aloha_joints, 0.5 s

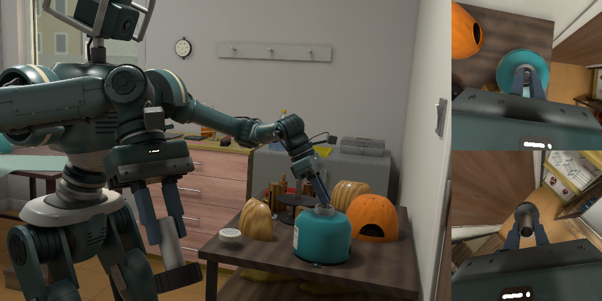R joints 91 59 -80 92 -111 81 -127, 584 -366 1065, 48 -14 -87, -33 -94 -3, 27. L joints 53 55 -50 106 -132 82 49, 550 308 957, 52 8 -85, 15 -99 0, 13. Torso joints 405. Base. Camera 960 -806 1284, -54 82 -18, 83 55 5
[0.916, 0.951, -0.870, 1.846, -2.306, 1.438, 0.863, 0.12, 1.597, 1.022, -1.400, 1.604, -1.943, 1.421, -2.217, 0.24, 0.405, 0.000, 0.000, 0.000]

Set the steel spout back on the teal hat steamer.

[0.916, 0.951, -0.869, 1.847, -2.306, 1.438, 0.863, 0.31, 1.597, 1.023, -1.400, 1.606, -1.944, 1.421, -2.215, 0.00, 0.405, 0.000, 0.000, 0.000]
